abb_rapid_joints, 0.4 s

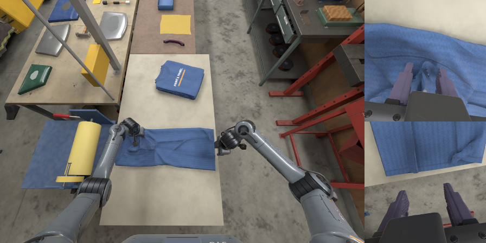R joints 23 36 -47 94 -83 -49 35, 369 -214 155, 0 0 -100, 100 0 0, 60. L joints 16 13 -8 55 -37 -66 39, 474 285 42, 0 0 -100, 0 -100 0, 40. Torso joints 693. Base. Head 0 69. Camera 216 0 980, 36 0 -93, 0 -100 0
T_ROB_R: MoveAbsJ [23.0,35.9,-46.9,94.4,-83.4,-48.8,34.7], vmax, fine, tool0;
T_ROB_R: g_MoveTo 60.0;
T_ROB_L: MoveAbsJ [16.3,12.7,-8.1,55.0,-36.8,-65.7,38.7], vmax, fine, tool0;
T_ROB_L: g_MoveTo 39.7;
Set_torso [692.7];
Set_base [0.0,0.0,0.0];
Set_head [0.0,68.8];

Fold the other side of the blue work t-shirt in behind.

T_ROB_R: MoveAbsJ [22.9,35.9,-47.0,94.5,-83.4,-48.8,34.7], vmax, fine, tool0;
T_ROB_L: MoveAbsJ [11.0,12.3,-2.5,65.3,-43.1,-71.7,41.8], vmax, fine, tool0;
